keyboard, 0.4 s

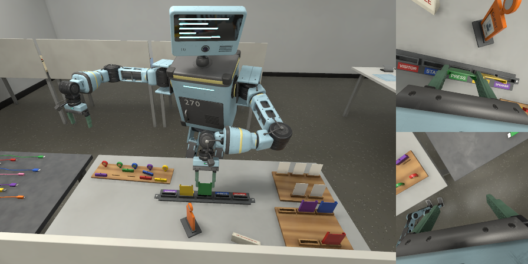R -649 618 1018, 0 100 0, -95 0 33, 110. L 38 717 663, -2 93 -36, -100 0 5, 61. Base. Camera 816, 0 55 83, 100 -1 0

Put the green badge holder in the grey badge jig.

L> f16 x4
